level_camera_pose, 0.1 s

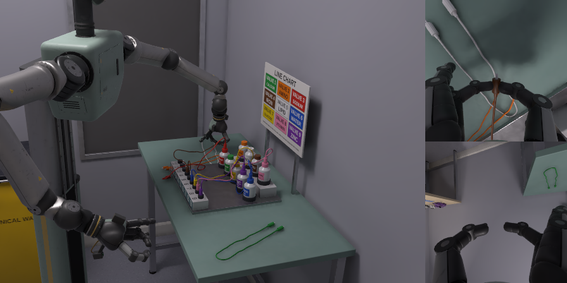R -144 765 1060, 88 47 5, -7 1 100, 24, tips 0 -22 129, 23 99 132, 0 20 131, -23 102 129. L 55 937 2210, 0 98 18, 85 10 -52, 7, tips 0 13 128, 23 -78 145, 0 -12 130, -23 -87 141. Base. Camera 993, 1 39 92, 100 -3 0
R464691515588547505493501600024t500500500i500500500m500500500r500500500 L514734802500598518585510448007t500500500i500500500m500500500r500500500 B500500500

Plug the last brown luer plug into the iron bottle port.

R464691515588547506493501600024i500504496r500499500 L511722801497600501591503460000t500492496m500515492r500499500
